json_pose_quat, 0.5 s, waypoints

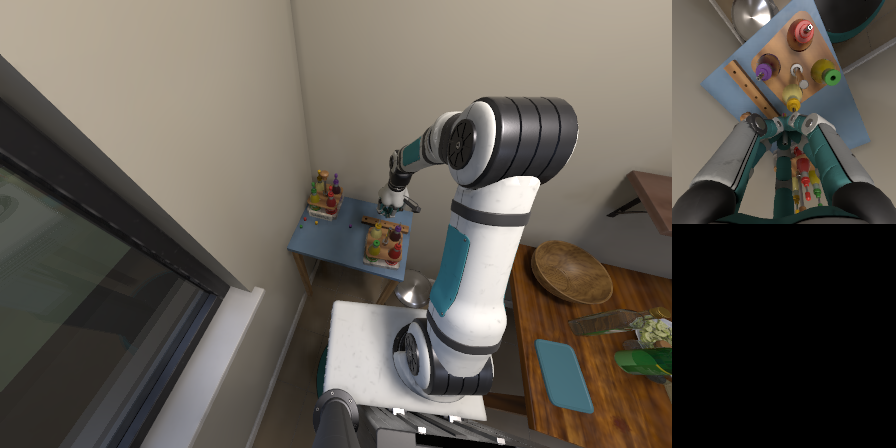R 553 47 240, 1 0 -100, 16 99 0, 3, tips 0 -7 146, 9 -2 146, 6 8 146, -6 8 146, -9 -2 146. Base. Camera 12 195 945, 55 6 -83, 10 -99 0
{"arm": {"position": [0.553, 0.047, 0.240], "rotation": [0.006, 0.078, 0.997, -0.001], "gripper": 0.003, "thumb": [0.000, -0.007, 0.146], "index": [0.009, -0.002, 0.146], "middle": [0.006, 0.008, 0.146], "ring": [-0.006, 0.008, 0.146], "little": [-0.009, -0.002, 0.146]}, "base": [0.000, 0.000, 0.000]}

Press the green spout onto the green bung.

{"arm": {"position": [0.480, 0.072, 0.221], "rotation": [0.002, 0.057, 0.998, -0.001], "gripper": 0.000, "thumb": [0.000, 0.002, 0.140], "index": [-0.004, 0.002, 0.137], "middle": [-0.003, -0.004, 0.137], "ring": [0.002, -0.003, 0.137], "little": [0.004, 0.002, 0.137]}}
